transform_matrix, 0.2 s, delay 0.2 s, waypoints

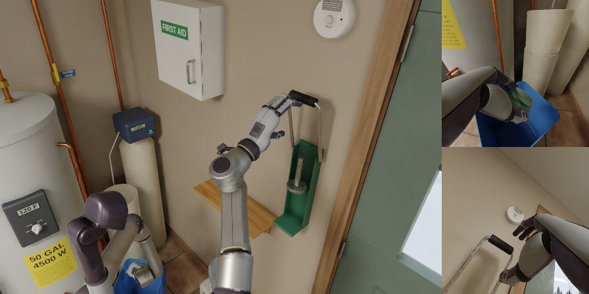R 508 -227 1583, 93 -30 -20, 19 -6 98, 84, tips 17 1 137, 27 101 138, 6 102 138, -16 102 134. L 435 429 523, 55 10 -83, 16 -99 -1, 60, tips 20 -23 141, 27 -103 141, 5 -96 142, -18 -116 134. Camera -270 -483 1988, 72 44 -53, 52 -86 0
right matrix: 0.310 0.188 0.932 0.508 0.951 -0.064 -0.303 -0.227 0.003 0.980 -0.199 1.583; gripper: 0.084; thumb: 0.017 0.001 0.137; index: 0.027 0.101 0.138; middle: 0.006 0.102 0.138; ring: -0.016 0.102 0.134
left matrix: 0.817 0.161 0.554 0.435 0.128 -0.987 0.098 0.429 0.562 -0.009 -0.827 0.523; gripper: 0.060; thumb: 0.020 -0.023 0.141; index: 0.027 -0.103 0.141; middle: 0.005 -0.096 0.142; ring: -0.018 -0.116 0.134

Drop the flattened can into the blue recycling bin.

right matrix: 0.311 0.189 0.931 0.508 0.950 -0.064 -0.304 -0.227 0.002 0.980 -0.199 1.583; gripper: 0.083; index: 0.027 0.101 0.137; middle: 0.005 0.102 0.138; ring: -0.017 0.103 0.134
left matrix: 0.819 0.164 0.550 0.428 0.131 -0.986 0.099 0.474 0.558 -0.010 -0.830 0.472; gripper: 0.046; thumb: 0.020 -0.035 0.139; index: 0.026 -0.096 0.142; middle: 0.005 -0.091 0.141; ring: -0.017 -0.116 0.134
